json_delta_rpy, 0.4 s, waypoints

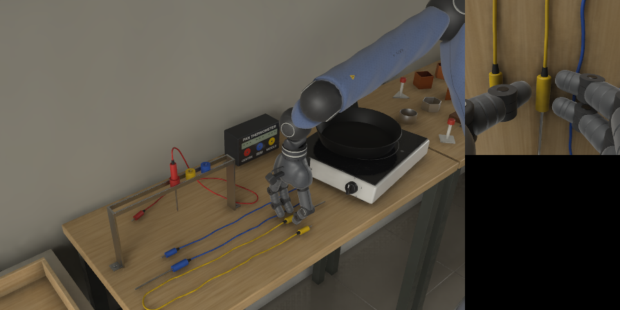R 586 -122 889, 0 0 -100, 94 -35 0, 22, tips 0 -23 176, 15 22 178, -15 22 178. Base. Camera 127 800 1727, 48 -69 -54, -83 -56 -1

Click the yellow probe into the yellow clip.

{"arm": {"position": {"x": -0.4, "y": -0.2, "z": -9.6}, "rotation": {"roll": 0.5, "pitch": -0.4, "yaw": 0.0}, "grip": 0.14, "thumb": {"thumb_x": 0.0, "thumb_y": 1.5, "thumb_z": 0.5}, "index": {"index_x": 0.0, "index_y": -2.0, "index_z": 0.4}, "middle": {"middle_x": 0.0, "middle_y": -2.0, "middle_z": 0.4}}, "base": {"forward": -0.2, "left": -0.5, "turn_left": 0.0}}
